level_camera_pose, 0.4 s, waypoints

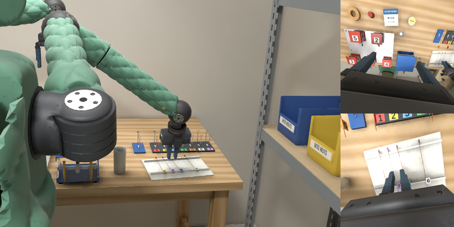R 41 651 1466, -8 96 29, 96 0 27, 16. L -425 331 1541, 0 100 0, 100 0 4, 110. Camera 711, 2 31 95, 100 -5 0
R510663616492596529596500527016 L394583635500600500600500504110

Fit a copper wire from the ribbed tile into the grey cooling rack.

R508666610492597525596500529016
